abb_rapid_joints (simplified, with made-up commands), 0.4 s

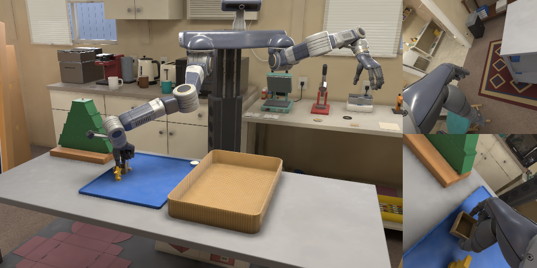R joints 34 70 95 46 -111 -93 124, 228 -610 29, 0 0 -100, -93 37 1, 39, tips 15 10 125, 15 83 126, 6 44 70, -10 41 61, -22 40 56. L joints 4 109 79 101 -75 -105 -101, 366 472 336, 0 0 -100, -100 0 0, 96, tips 15 12 123, 21 -106 124, 4 -106 125, -13 -107 122, -28 -104 102. Torso joints 621. Base. Camera 1631 -737 629, -90 31 -32, 32 95 0
T_ROB_R: MoveAbsJ [34.0,69.9,95.3,45.8,-110.8,-92.7,123.7], v10, fine, tool0;
T_ROB_R: g_MoveTo 38.7;
T_ROB_R: Set_thumb [15.0,9.7,124.5];
T_ROB_R: Set_index [14.8,83.3,125.7];
T_ROB_R: Set_middle [6.1,43.5,70.2];
T_ROB_R: Set_ring [-10.3,40.7,61.5];
T_ROB_R: Set_little [-21.7,39.5,55.8];
T_ROB_L: MoveAbsJ [3.6,109.1,79.4,101.3,-74.6,-105.5,-100.8], v10, fine, tool0;
T_ROB_L: g_MoveTo 96.0;
T_ROB_L: Set_thumb [15.1,12.0,123.1];
T_ROB_L: Set_index [21.1,-105.7,124.2];
T_ROB_L: Set_middle [4.0,-106.2,125.3];
T_ROB_L: Set_ring [-12.5,-106.9,121.5];
T_ROB_L: Set_little [-28.1,-104.4,102.2];
Set_torso [621.3];
Set_base [0.0,0.0,0.0];

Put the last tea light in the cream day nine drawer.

T_ROB_R: MoveAbsJ [33.5,70.4,95.0,46.9,-110.8,-93.1,123.0], v20, fine, tool0;
T_ROB_R: g_MoveTo 33.6;
T_ROB_R: Set_thumb [15.0,13.7,124.5];
T_ROB_R: Set_index [14.8,79.8,125.7];
T_ROB_R: Set_middle [6.1,43.7,73.4];
T_ROB_R: Set_ring [-10.3,40.3,65.8];
T_ROB_R: Set_little [-21.1,39.3,59.0];
